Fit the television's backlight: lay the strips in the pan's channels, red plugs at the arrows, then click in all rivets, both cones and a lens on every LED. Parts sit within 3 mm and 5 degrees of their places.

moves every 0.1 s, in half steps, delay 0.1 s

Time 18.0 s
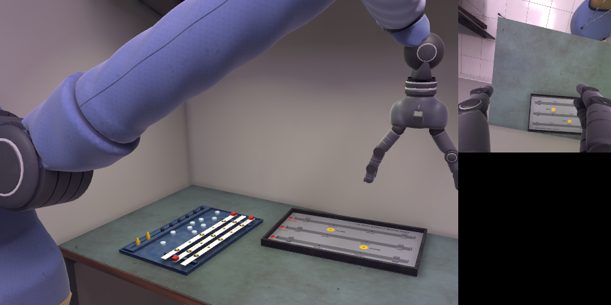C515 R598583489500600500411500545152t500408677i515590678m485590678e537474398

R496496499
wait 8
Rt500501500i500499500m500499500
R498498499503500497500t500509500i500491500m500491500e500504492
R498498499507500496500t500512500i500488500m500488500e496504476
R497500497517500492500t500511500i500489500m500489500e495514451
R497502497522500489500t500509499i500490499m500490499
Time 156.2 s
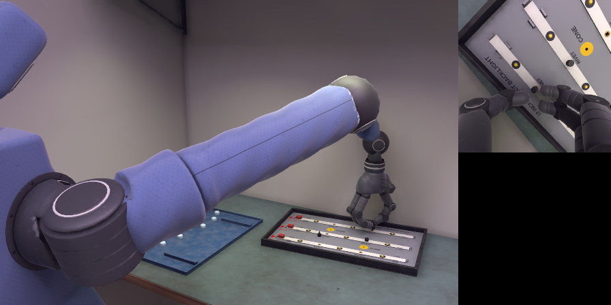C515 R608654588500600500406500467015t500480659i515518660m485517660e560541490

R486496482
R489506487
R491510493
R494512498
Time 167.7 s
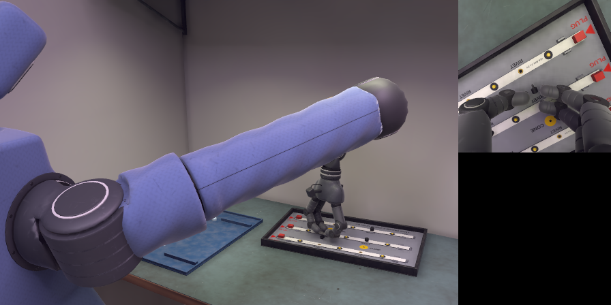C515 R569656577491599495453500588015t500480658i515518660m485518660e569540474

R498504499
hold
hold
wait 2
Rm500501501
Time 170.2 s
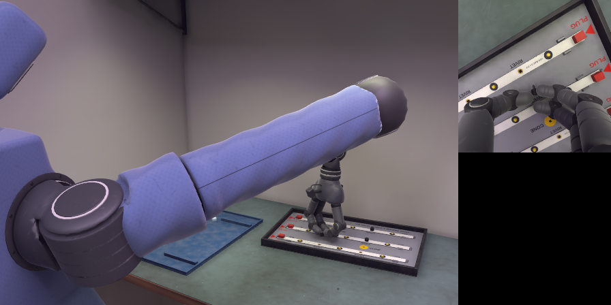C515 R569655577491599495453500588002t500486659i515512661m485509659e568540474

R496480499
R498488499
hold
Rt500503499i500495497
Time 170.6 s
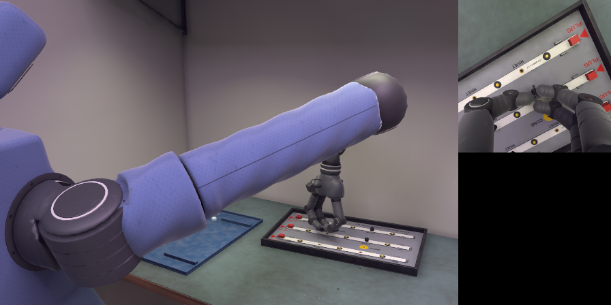C515 R569652577491599495453500588002t500486659i515512661m485509659e568538474

R497498497
hold
hold
hold
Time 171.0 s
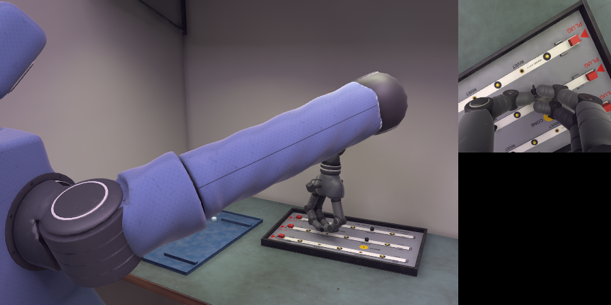C515 R569652577491599495453500588002t500486659i515512661m485509659e568538474

R498484499t500504497i500494496m500499499
R493470502t500505497
R474462511502500499500i500493496m500498499e487474511
R454460525504498495500e476458520
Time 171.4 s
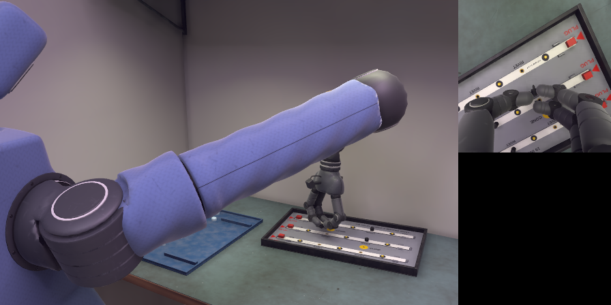C515 R568648577491599496453500588001t500486659i515512661m485508658e568537474

R429464539507496490500e471460529
R414476549510494486500e475478530
R405488552515492483500e479488530
R407494551518492478500e480490528
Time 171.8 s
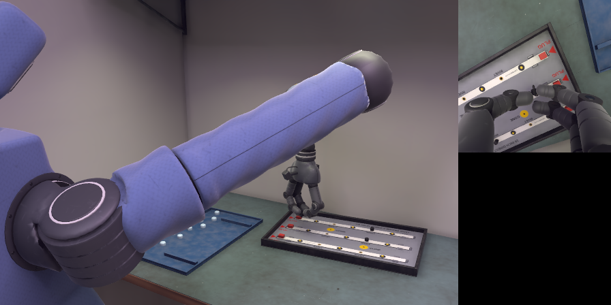C515 R552643587500600501449499586001t500486659i515512661m485507658e562528479

R405494552523490477500e476490533
R405496551522490479500e480504536
R405496551522490479500e478510544
R407500551522492479500e467504551
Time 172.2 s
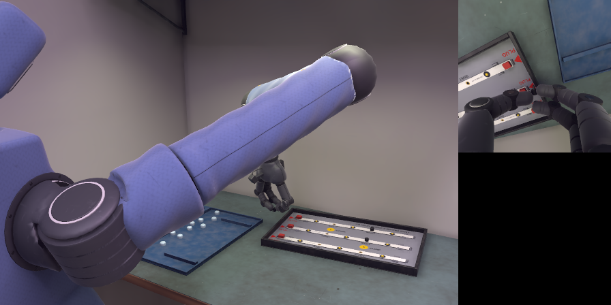C515 R532642599516597517443495582001t500486659i515512661m485507658e557525486

R405498552524492480500e457496557
R403498552524490480500e452496559
R405498551524492480500e447498564
R407500551524492482500e440502568
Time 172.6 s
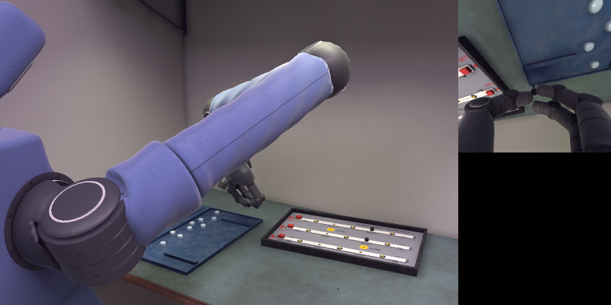C515 R515642610527591532438491578001t500486659i515512661m485507658e547524498

R405500551524492482500e433504571
R405498551526492482500e426506571
R406498553526492482500e422508572
R406500553523494484500e416512572
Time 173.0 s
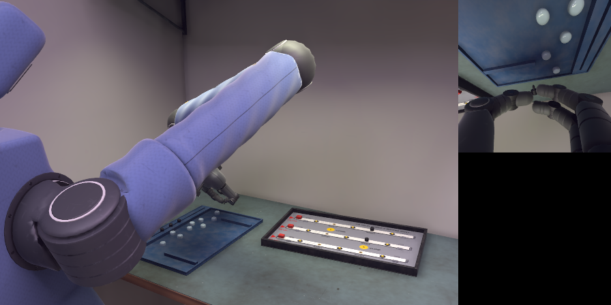C515 R492642624538577551431487571001t500486659i515512661m485507658e532523514

R409504550518496488500e414518570
R417510545513496491500e423522560
R436516536510498494500e441528548
R459524522e462528533
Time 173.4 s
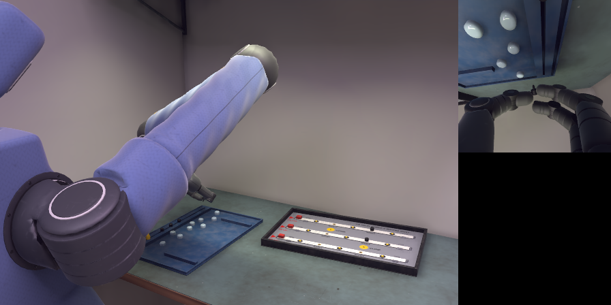C515 R474644635542567561428484567001t500486659i515512661m485507658e514525529

R481526509
R493524502
R498512499
R499502498
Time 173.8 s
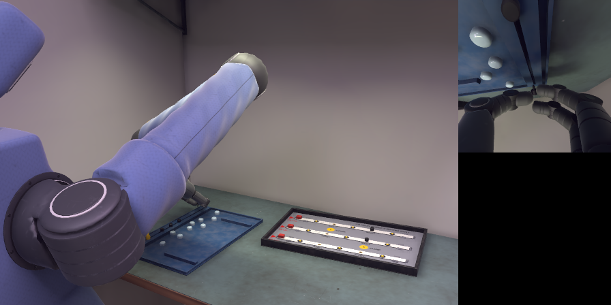C515 R470650637543566562428484568001t500486659i515512661m485507658e508530534

hold
hold
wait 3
R498500499
R498504499501502502500
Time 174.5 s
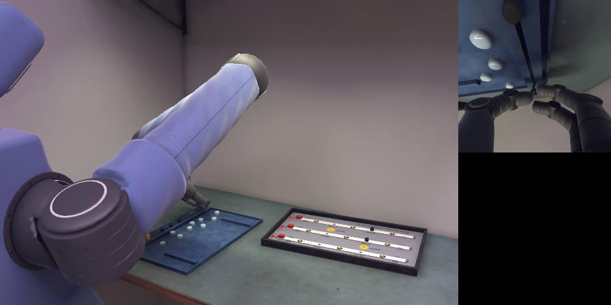C515 R470650637543566562428484567001t500486659i515512661m485507658e508530534

R498510499503504503500
R498514499503504503500
R496514499
R496510499
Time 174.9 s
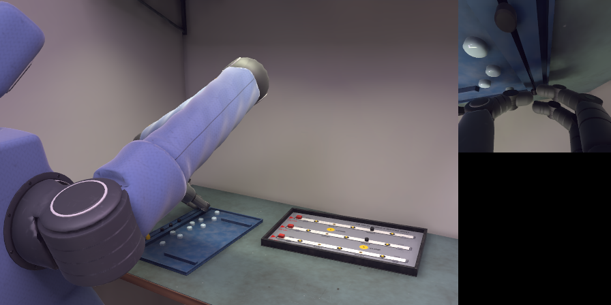C515 R470653637543566562430481569001t500486659i515512661m485507658e509533535

R498504499
hold
hold
hold
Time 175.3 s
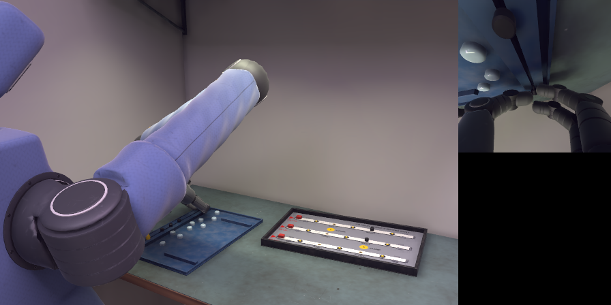C515 R470654637543566562430481569001t500486659i515512660m485507658e509534535

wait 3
Rt500502499i500496498
Rt500501500i500499500
Rt500498500i500502500m500502500
Rt500497500i500503500m500503500
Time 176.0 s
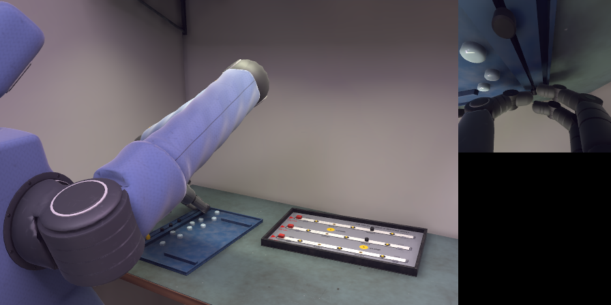C515 R470654637543566562430481569001t500486659i515512660m485507658e509534535

Rt500495500i500505500m500505500
Rt500495500i500507501m500508501
R496498499i500508501m500508502
Rm500507502
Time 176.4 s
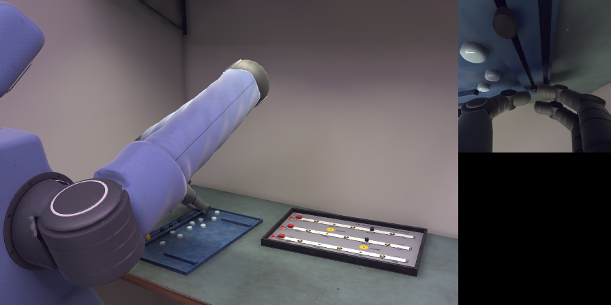C515 R470654637543566562430481569009t500482659i515515660m485511658e509534535

Ri500505500
hold
Ri500499500
Ri500497500
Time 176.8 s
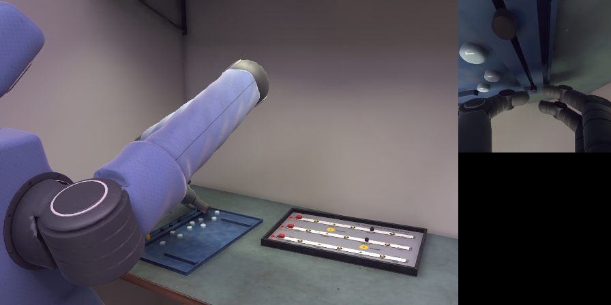C515 R470654637543566562430481569018t500480659i515522660m485518660e509534535

R497492497
R495484495
R494474492
R492466490e498478493
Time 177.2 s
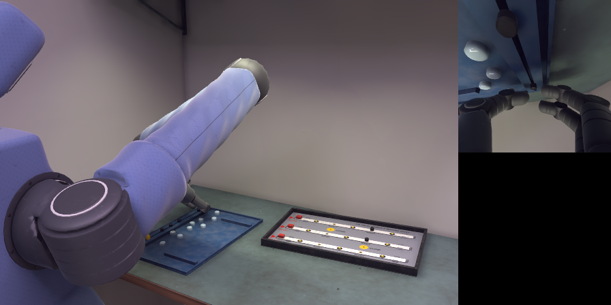C515 R470653637543566562430481569016t500480659i515519660m485518660e509533535

R492466492
R493476494
R495486496
hold
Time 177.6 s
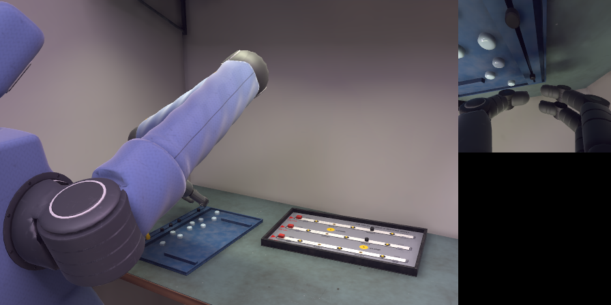C515 R469647635543566562430481569016t500480659i515519660m485518660e508529534

hold
hold
R498494499498496501500t500501499i500499500
R498492499495492503500
R498492499493484504500
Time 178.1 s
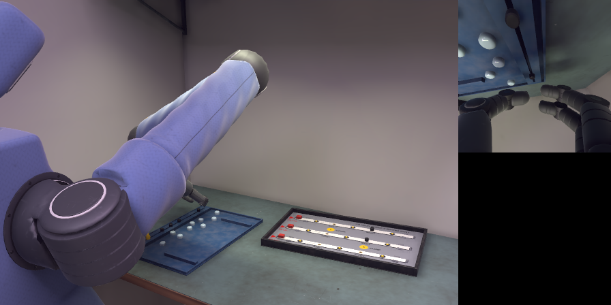C515 R469646635542567562429481568016t500480659i515519660m485518660e509528533

R498494501490476506500
R499496502486472506500e563500461
R498496501484470506500
R498496501484468506500
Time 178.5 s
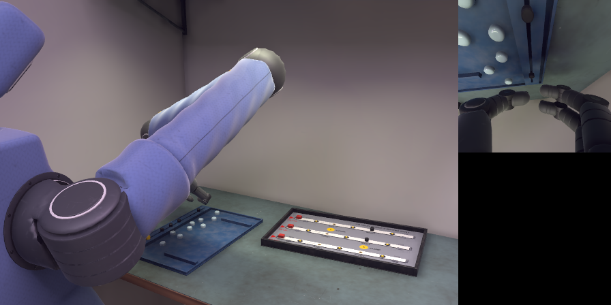C515 R468646636532571562422483560015t500480658i515518660m485518660e519527527

R498498501486468506500
R498498501484468506500e542506470
R498498501482468503500
R497498503483468502500
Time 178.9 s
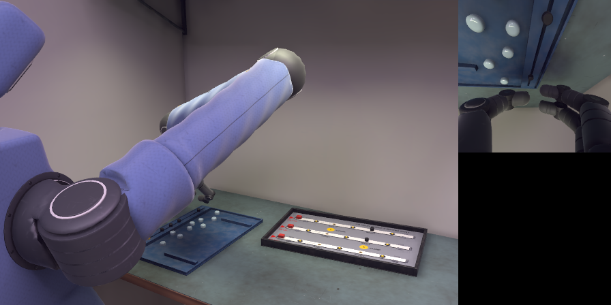C515 R468646636515579559410486542015t500480658i515518660m485518660e529527519

R499500502483468502500
R499500502483468502500e512506493
R499500502483468502500
R499500502482468499500
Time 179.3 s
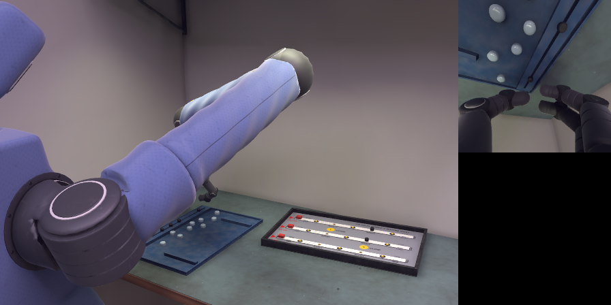C515 R468646637499587549402489518015t500480658i515518660m485518660e532527517

R499502502482468497500e482496514
R498500501483468495500
R498500501483468495500
R498500501483470493500
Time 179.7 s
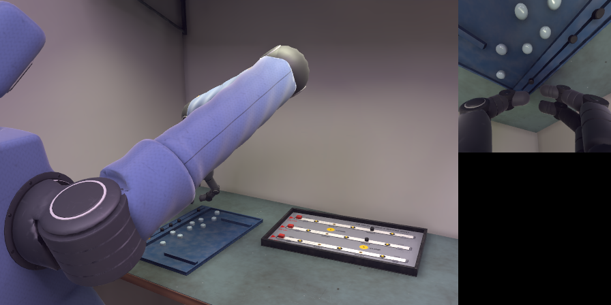C515 R468647637490593535401492494015t500480658i515518660m485518660e529526519

R499502502484470491500
R497500503484470491500
R496502501484470491500
R498502501484470489500e437490534
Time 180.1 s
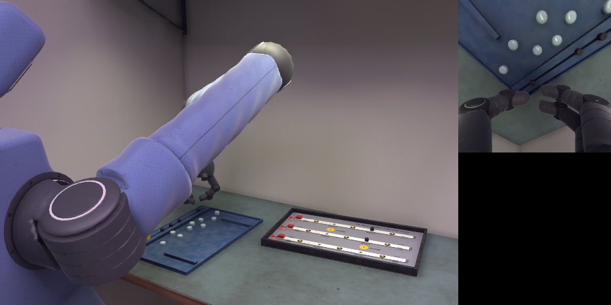C515 R468648637488597521404494471015t500480658i515518660m485518660e520523524

R498500501487468488500
R496500501487468488500e436500536
R496500501487470486500e442516538
R496504501489472487500e449524536
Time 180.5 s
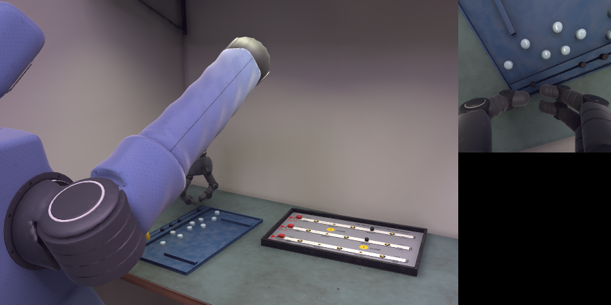C515 R468649637492599509412497452015t500480658i515518660m485518660e507521531

R498506501491478489500e456526531
R498512499494486492500
R496518499
R498512499
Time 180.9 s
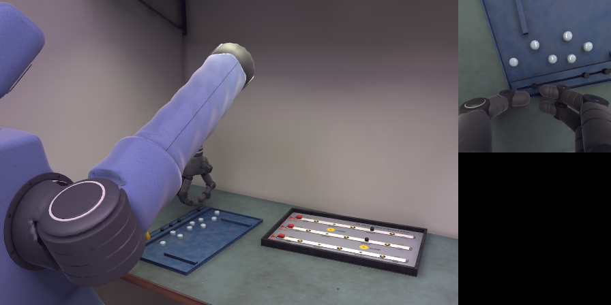C515 R467651637499600500423499436015t500480658i515518660m485518660e499524536

hold
hold
hold
hold
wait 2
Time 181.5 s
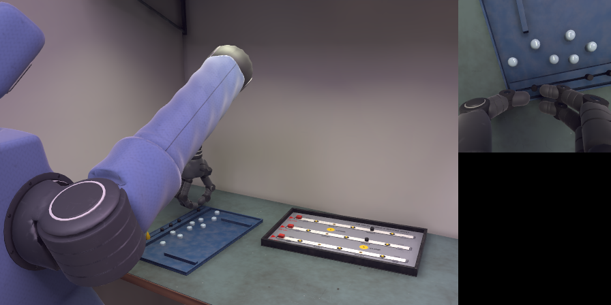C515 R467653637500600500424500435015t500480658i515518660m485518660e499525537

R499504498
R501510498
R500514500
R498514499
R496508499
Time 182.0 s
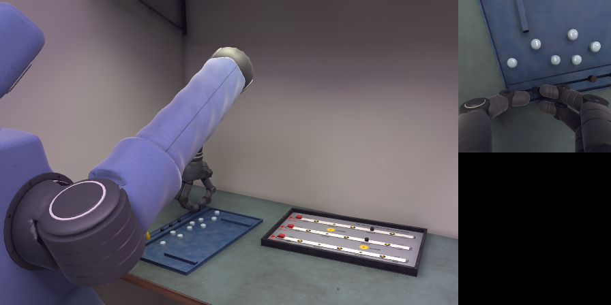C515 R468655637500600500424500435015t500480658i515518660m485518660e499527537

hold
hold
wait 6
Rt500505500i500495500m500495500
hold
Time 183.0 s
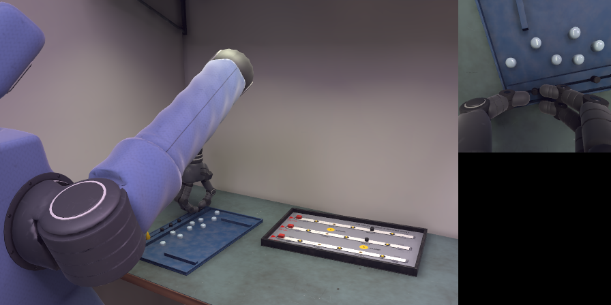C515 R468657637500600500424500435015t500480658i515518660m485518660e499528538

Ri500495500m500495500
Rt500503500i500495500m500495500
Rt500503500i500495500m500495500
Rt500500501i500498500m500495500
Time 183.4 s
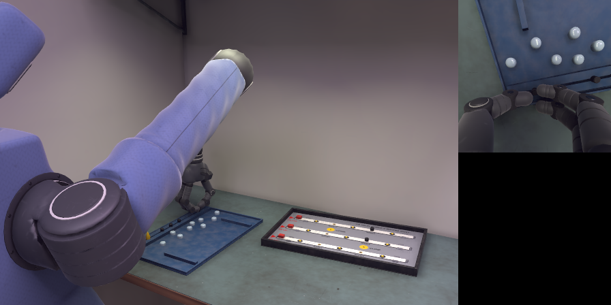C515 R468657637500600500424500435004t500485659i515512660m485512660e499528538

Ri500499499m500500499
Rt500501498i500497498m500500499
Rt500503498m500500499
hold
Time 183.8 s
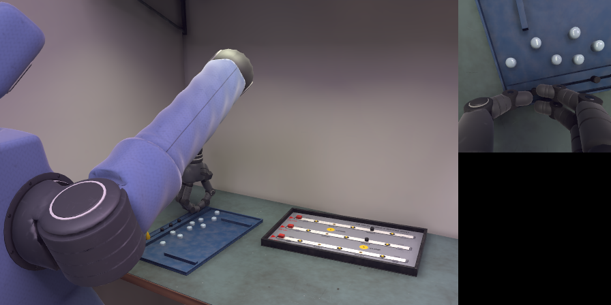C515 R468657637500600500424500435003t500485659i515512660m485510659e499528538

hold
Ri500496499m500499500
R498494499
R498492499t500503498i500496498m500499500
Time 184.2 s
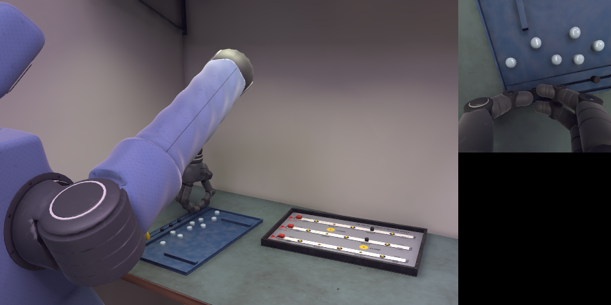C515 R468657637500600500424500435003t500485659i515512661m485509659e499528538

R497490497
R497490497
R498492499
hold
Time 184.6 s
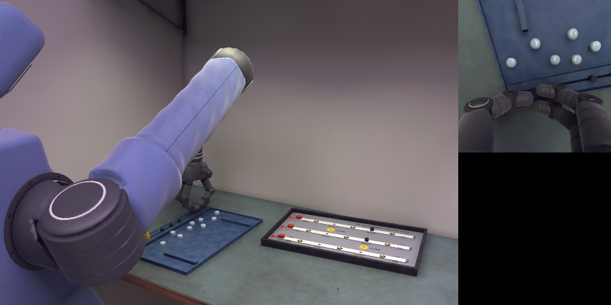C515 R467655637500600500424500435002t500485659i515512661m485508659e499527537

hold
hold
R498492499t500505497i500494497m500498499
R499484498t500506497
R501474496m500498499
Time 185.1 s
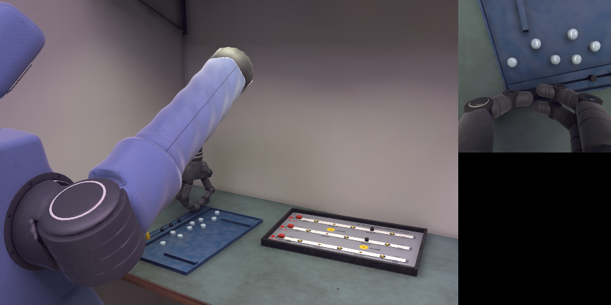C515 R468655637500600500424500435002t500486659i515512661m485508659e499526537

R508466494i500493497
R532460482m500499500
R556462470i500492496
R576470459
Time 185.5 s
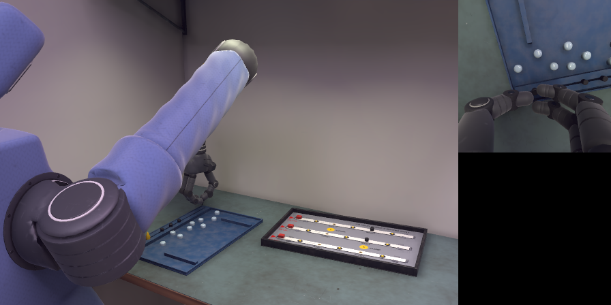C515 R473647635500600500424500435001t500486659i515513662m485506658e502522534

R585482455e575506463
R588490452e577514461
R588496454498502499500
R590496452
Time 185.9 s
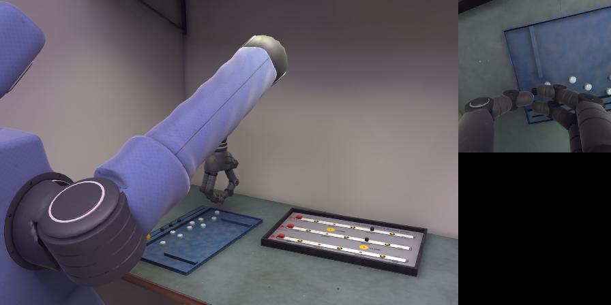C515 R489644626500600500424500435000t500486659i515513662m485506658e518520524

R588496452e566512456
R588496452e571524455
R590498452e562518455
R592498453e552508454
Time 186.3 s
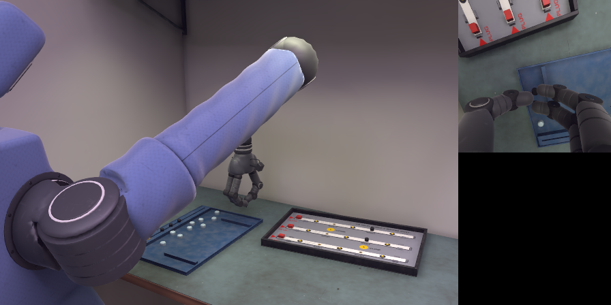C515 R509644616500600500423500436000t500486659i515513662m485506658e533521512

R588496454e544502454
R586496453500502500500e541502455
R588496454
R589496454
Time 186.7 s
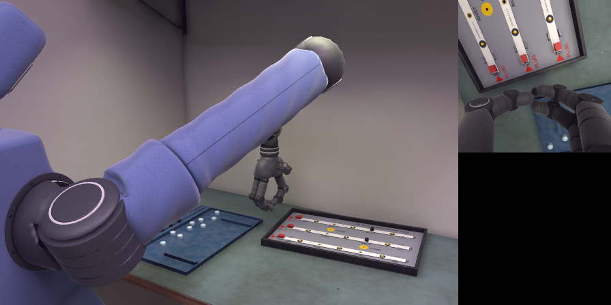C515 R533644604500600500423500437000t500486659i515513662m485506658e545521500

R588498454e547528457
R590498452e548532455
R590502452
R588506454
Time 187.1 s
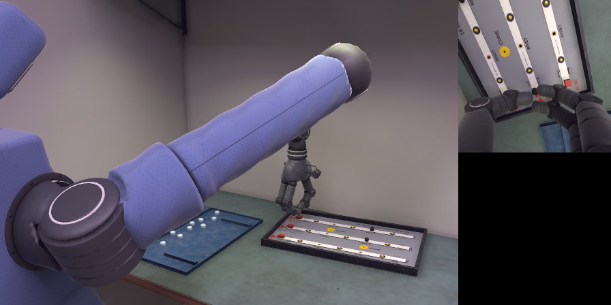C515 R553644593499600500422500437000t500486659i515513662m485506658e555524488

R581514456
R563524466
R542532476
R520532489
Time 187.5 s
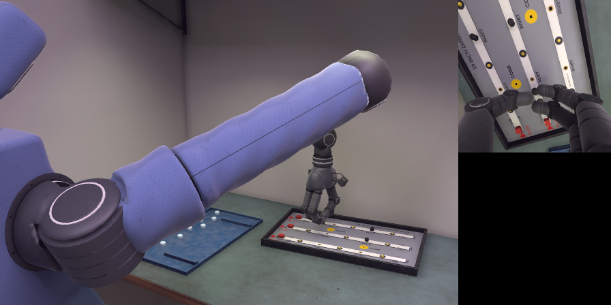C515 R569649585499600500422500437000t500486659i515513662m485506658e562528479

R503524497e501516511
R496510499
hold
R499496498500502500500t500505498i500491495m500499500
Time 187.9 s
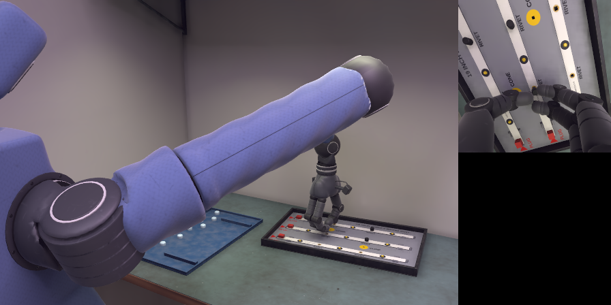C515 R571654584500600500422500437000t500486659i515513662m485506658e563530479

R498496499
hold
hold
hold
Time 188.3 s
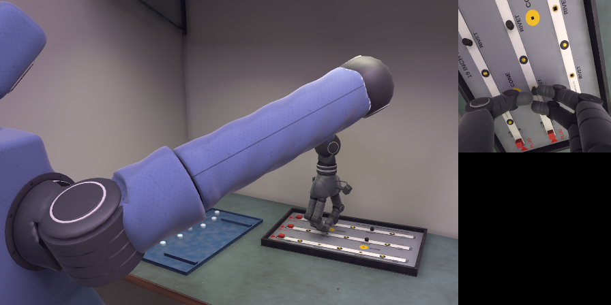C515 R571654584500600500422500438000t500486659i515512661m485505658e563530479

R496502499
R496506501e504524507
R498508501e509532507
R498504499e507526506
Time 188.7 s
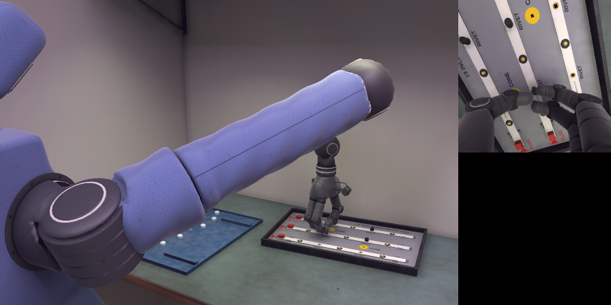C515 R571655584500600500422500438000t500486660i515512661m485505658e563532479

R499500498e505520505
Re503516505
R498500499
hold
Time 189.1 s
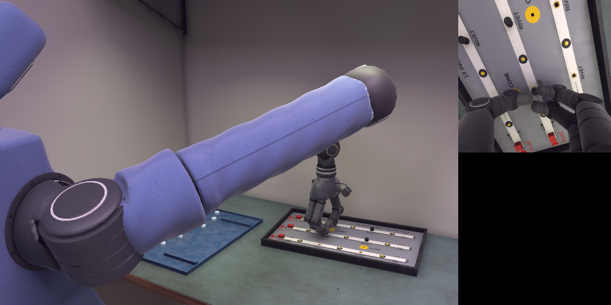C515 R571656584500600500422500438000t500486660i515512661m485505658e565535479

Rt500508495i500490495m500498499
R500498500t500514491i500485491m500494496
R503500503t500520485i500480487m500489492
Rt500520485i500479487m500490493
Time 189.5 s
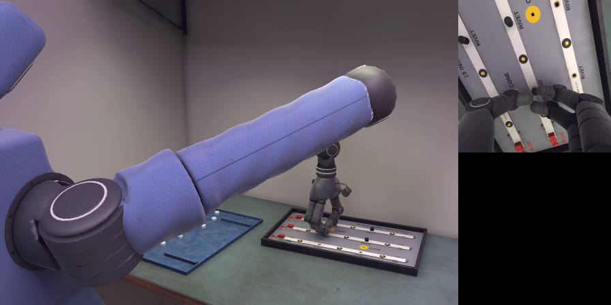C515 R571656584500600500422500438000t500487659i515513661m485502656e565535479

Rt500520486i500476486m500492495
hold
Rm500492496
hold
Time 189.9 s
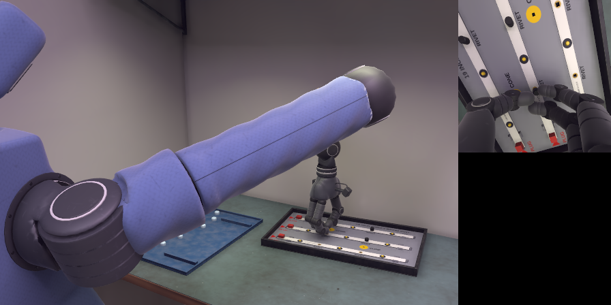C515 R571656584500600500422499438000t500489659i515515662m485500655e565535479

hold
hold
R500502500
R502506501
R502510501i500473484m500492495
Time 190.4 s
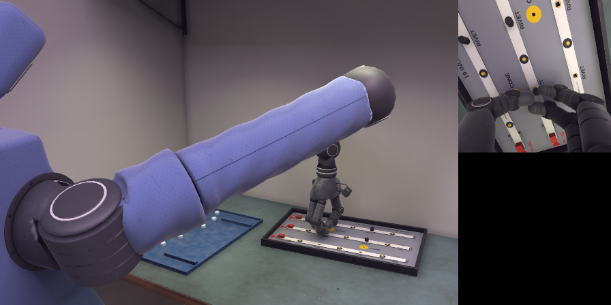C515 R571656584500600500422500438000t500489659i515515662m485499656e565535479

R500510500
R498508499
hold
R497498495
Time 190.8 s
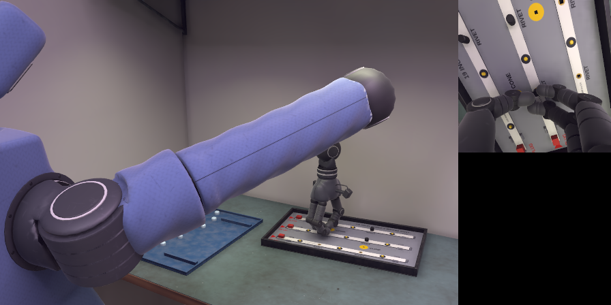C515 R572657585500600500422500438000t500489658i515512661m485499656e565536480

R497494495
hold
R497494497
hold
hold
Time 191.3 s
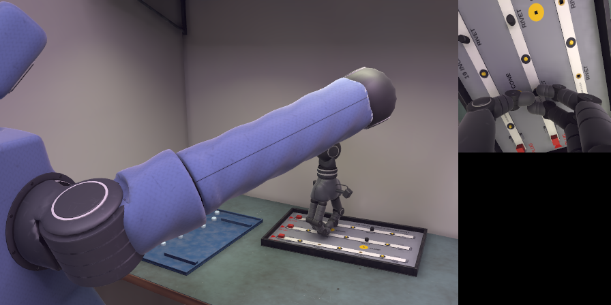C515 R572657585500600500422500438000t500489659i515512661m485499656e565536480

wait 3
Rt500510494i500487493m500496497
Rt500501500i500499500m500499500
Rt500498500i500501500m500502500
Rt500497500i500503500m500503500
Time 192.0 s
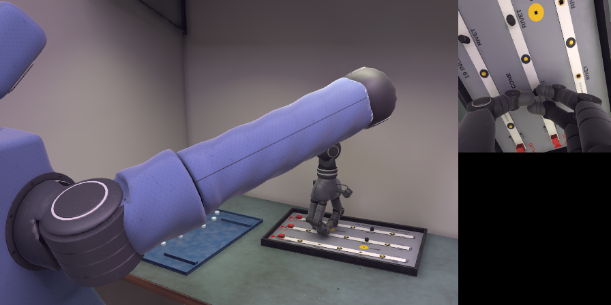C515 R572657585500600500422500438000t500488659i515512662m485499657e565536479

Rt500496499i500504499m500504499
Rt500492499i500508499m500513501
Ri500507499m500515503
Rt500496500i500503499m500514503
